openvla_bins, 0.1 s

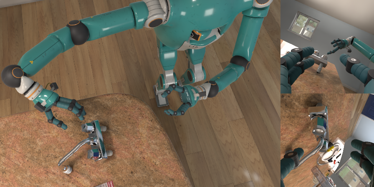R -239 94 860, 66 63 41, 74 -46 -49, 84, tips 0 -51 145, 12 50 147, -12 50 147. L 102 36 927, -83 23 -50, -27 -96 0, 45, tips 0 31 145, 12 -31 146, -12 -31 147. Camera 1895, 1 -40 -92

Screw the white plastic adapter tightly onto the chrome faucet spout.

127 127 126 128 128 128 169 128 128 128 128 128 128 128 128 128 128 128 128 128 128 128 91 128 128 128 128 128 128 128 128 128
